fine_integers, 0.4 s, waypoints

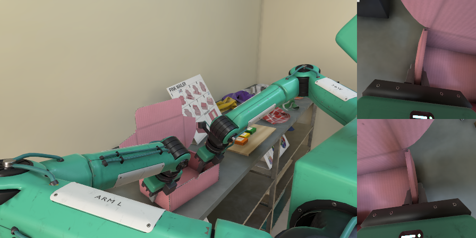R 589 -110 20, 47 2 -88, 4 -100 0, 9. L 574 114 21, 47 2 -88, 6 -100 1, 10. Base. Camera 19 463 501, 73 -60 -33, -65 -76 -4
58918,-11017,2047,-30405,-627,-7595,918,57380,11375,2128,-30418,-929,-7671,1030,0,0,0

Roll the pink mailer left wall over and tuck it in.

59165,-11025,1346,-30227,-564,-8221,0,57351,11304,2681,-30292,-875,-7993,702,8,-7,3
